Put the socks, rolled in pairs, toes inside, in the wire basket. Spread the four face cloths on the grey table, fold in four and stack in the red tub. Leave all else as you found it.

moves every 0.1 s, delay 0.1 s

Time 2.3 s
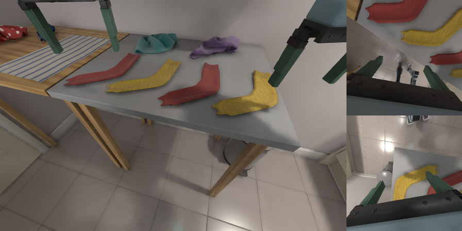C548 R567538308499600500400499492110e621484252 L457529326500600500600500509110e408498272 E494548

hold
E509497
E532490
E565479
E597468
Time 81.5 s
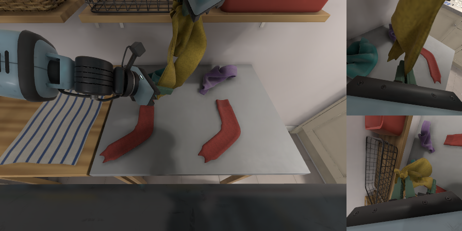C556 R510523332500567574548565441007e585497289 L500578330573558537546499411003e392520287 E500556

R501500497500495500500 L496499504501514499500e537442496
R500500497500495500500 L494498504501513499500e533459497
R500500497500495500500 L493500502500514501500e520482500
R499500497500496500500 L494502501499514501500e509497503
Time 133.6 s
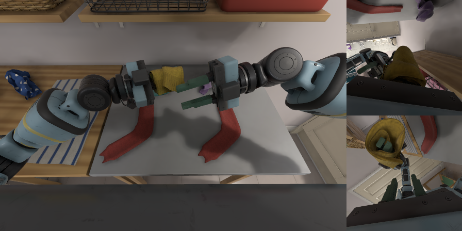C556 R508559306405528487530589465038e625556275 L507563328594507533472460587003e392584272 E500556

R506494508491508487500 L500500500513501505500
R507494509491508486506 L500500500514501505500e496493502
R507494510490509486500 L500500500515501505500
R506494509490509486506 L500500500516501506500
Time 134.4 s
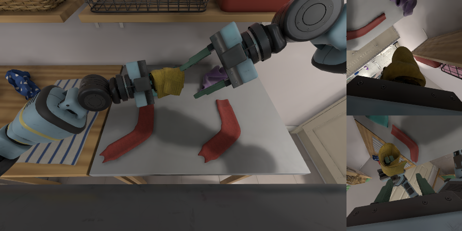C556 R513554314420560496547557433062e624532279 L507563328594507534484422560003e389579274 E500556

R499496508492508488500e486477508 L500500500516501506500e496491503
R496497509491508488505e482476510 L500500500516501506500
R493496510491508487500 L500500500515501506500
R492496510491508486506 L500500500515502505500
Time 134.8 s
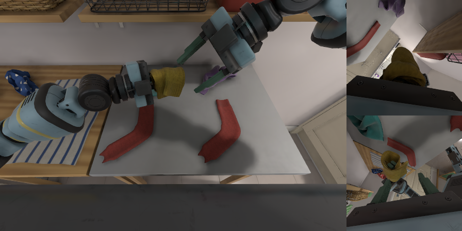C556 R512552317432573496547539420073e617523283 L507563328594507534493408539003e388576275 E500556

R490496510491509487500 L500500500514502505500
R489496510491509487505 L500500500513501505500
R489496509491508488500 L500500500511500504500
R489497508492507489506 L500500500510500504500
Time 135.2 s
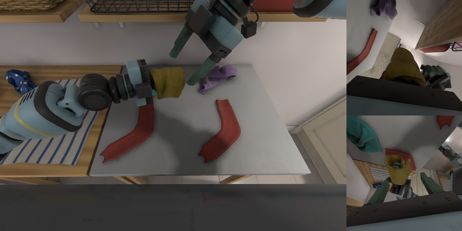C556 R507550322447585492541517411084e605514289 L507563328594507534500402519003e387573276 E500556

R490498508493506490500e471485507 L500500499508501503500
R491497506495505492505 L500500500506501502500
R493498504497504494500 L500500500505500502500
R496499503497502497500 L500500500503500501500
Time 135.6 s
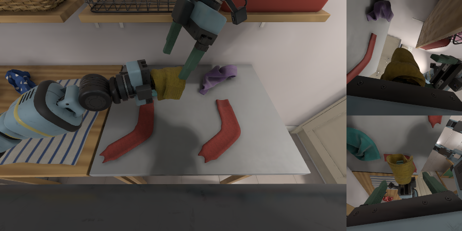C556 R503549325458590487535503406095e592508292 L507563328594507534505400507003e387571276 E500556

hold
R500500501500500500500
hold
hold
hold
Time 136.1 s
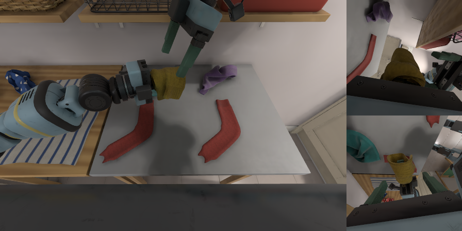C556 R503549326460590486534500406095e589507293 L507563328594507534505400506003e386571276 E500556

hold
hold
hold
hold
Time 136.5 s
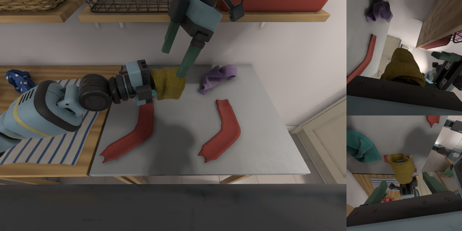C556 R503549326460590486534500406095e589507293 L507563328594507534505400506003e386571276 E500556

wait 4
R499502499
R498505499500500500496
R496509499
R494511498500500499495
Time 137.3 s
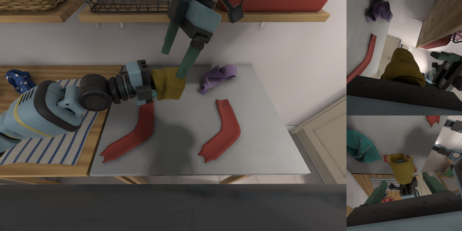C556 R502550325460590486534500406094e589508293 L507563328594507534505400506003e386571276 E500556

R493514498
R493516498500500500500
R493518497
R492518497500500500495e496505503
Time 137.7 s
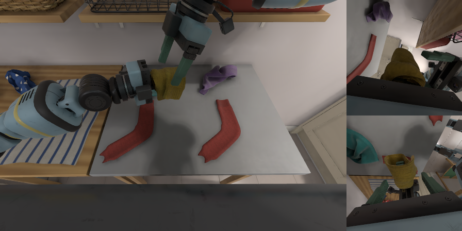C556 R499556325461591486534500406089e588510295 L507563328594507534505400506003e386571276 E500556

R492518497e495505503
R492516498e495505503
R494515498e496506503
R495511498500500500496e497504502
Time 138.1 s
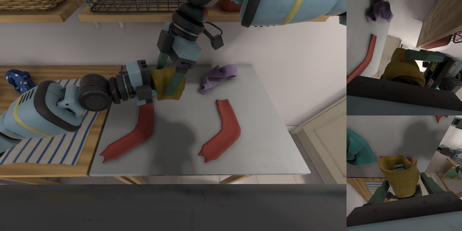C556 R496564323461591486534500406084e585513296 L507563328594507534505400506003e386571276 E500556

R496510498e497504502
R497506499e498502501
Re498501501
hold
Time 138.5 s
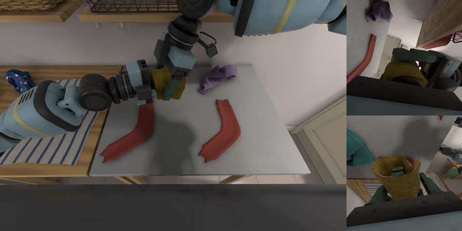C556 R494568323461591486533500406080e584514297 L507563328594507534505400506003e386571276 E500556

hold
hold
R500500500500500500497
hold
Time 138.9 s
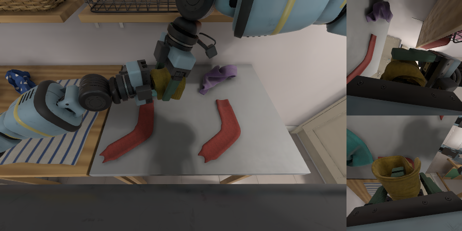C556 R494568323461591486534500406080e584514297 L507563328594507534505400506003e386571276 E500556

R500500500500500500497
hold
R500500500500500500497
hold
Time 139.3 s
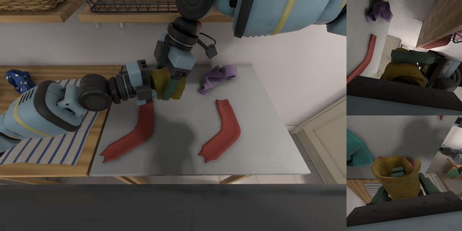C556 R494568323461591486534500406074e584514297 L507563328594507534505400506003e386571276 E500556

R500500500500500500497
hold
R500500500500500500497
hold
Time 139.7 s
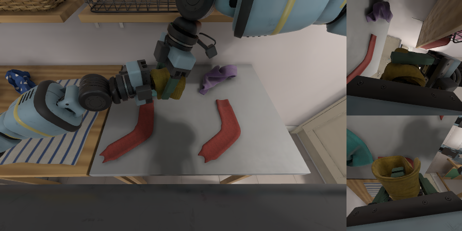C556 R494568323461591486534500406068e584514297 L507563328594507534505400506003e386571276 E500556

R500500500500500500497
hold
R500500500500500500497
hold
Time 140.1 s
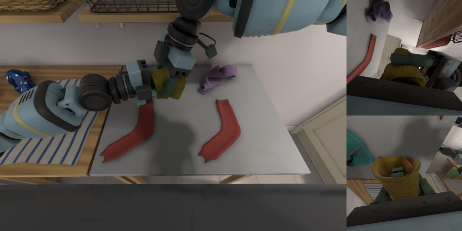C556 R494568323461591486534500406062e584514297 L507563328594507534505400506003e386571276 E500556

R500500500500500500497
hold
R500500500500500500497
hold
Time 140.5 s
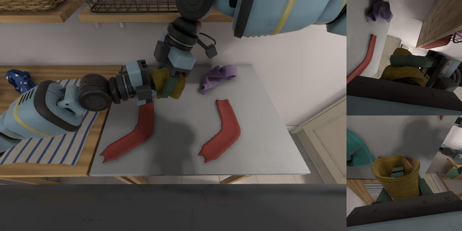C556 R494568323461591486534500406056e584514297 L507563328594507534505400506003e386571276 E500556

R500500500500500500497
hold
R500500500500500500497
hold
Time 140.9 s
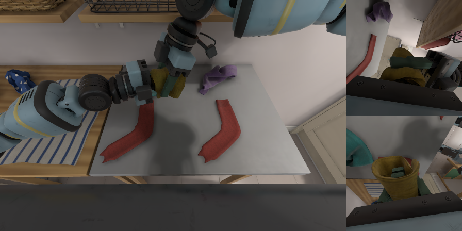C556 R494568323461591486534500406050e584514297 L507563328594507534505400506003e386571276 E500556

R500500500500500500497
hold
hold
hold
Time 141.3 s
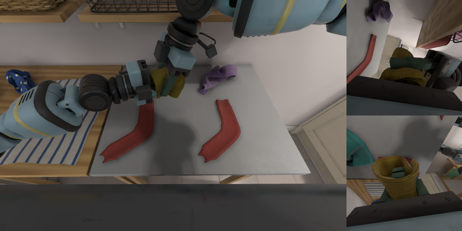C556 R494568323461591486534500406045e584514297 L507563328594507534505400506003e386571276 E500556

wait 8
L500500500500500500510
L500500500500500500504
R500500500 L500500500500500500505
R499500501500500500497 L500500500501500500497
R499500502500500500496 L500500500500500500504
